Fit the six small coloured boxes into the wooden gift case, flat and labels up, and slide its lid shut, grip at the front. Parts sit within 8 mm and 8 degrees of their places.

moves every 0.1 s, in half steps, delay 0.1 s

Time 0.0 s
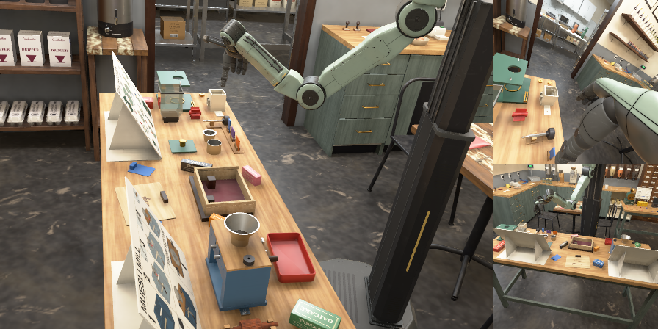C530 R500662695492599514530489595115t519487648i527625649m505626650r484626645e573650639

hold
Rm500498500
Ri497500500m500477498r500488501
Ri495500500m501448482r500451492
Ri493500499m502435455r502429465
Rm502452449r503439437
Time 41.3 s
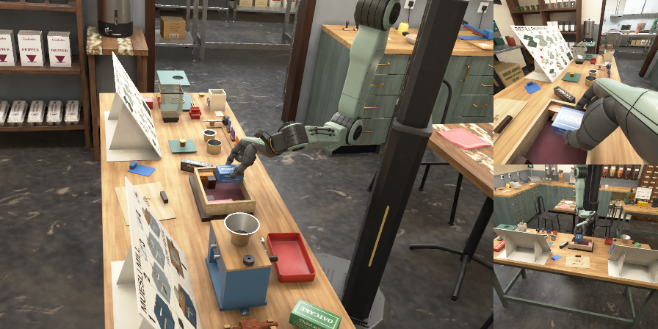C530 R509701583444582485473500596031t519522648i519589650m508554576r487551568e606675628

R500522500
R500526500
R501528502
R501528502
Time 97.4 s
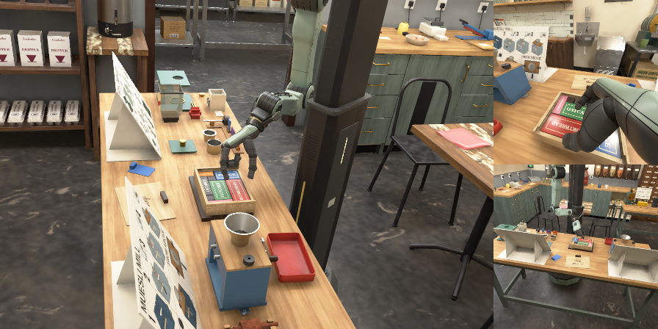C530 R515699573514582445403499474040t519516649i520598650m508552591r487548579e571673692

Rt501480499i507518499m501569549
Rt501484497i505511498m502563527
Ri505507498m501532505
Rm500513499
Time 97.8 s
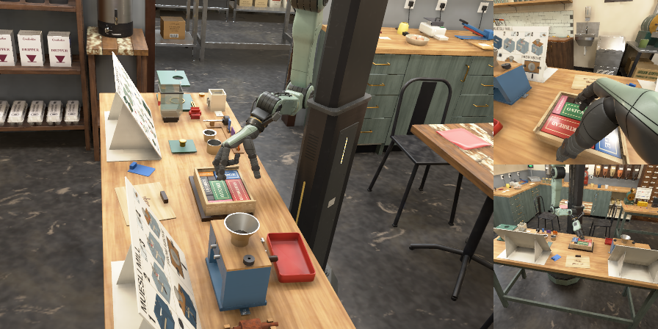C530 R515699573514582445403499474106t520492649i528620651m508613651r487548579e571673692

hold
hold
Rm500501500
hold
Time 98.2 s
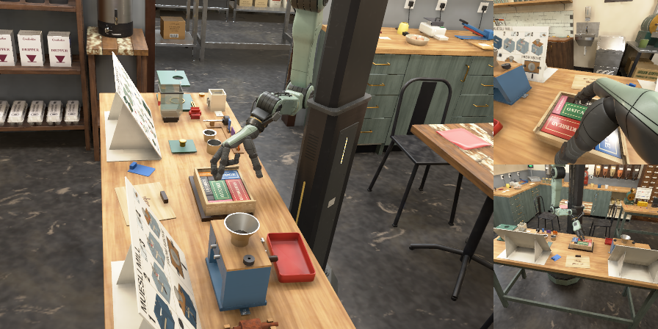C530 R515699573514582445403499474115t520487647i531623650m508626650r487548579e571673692

R490498498503500501500t500508501i500497500m500496500
R470496493507498501500t500511501i500494500m500493500
R456494488510496502500t499513501i500491500m500490500
R456496488510496502500t499512500i500493499m500489500
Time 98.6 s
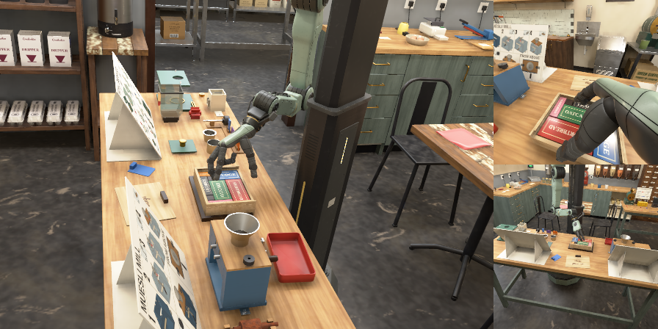C530 R512699572514584447404499473108t520494648i530619651m508622650r487548579e570673689

R462496490508496503500t499511500i500493499m500489500
R465494493506498504500t500511500i500492499m500489500
R460496491509498504500t500511500i500490500m500489500
R444494486514496506500t500512500i500490500m500489500
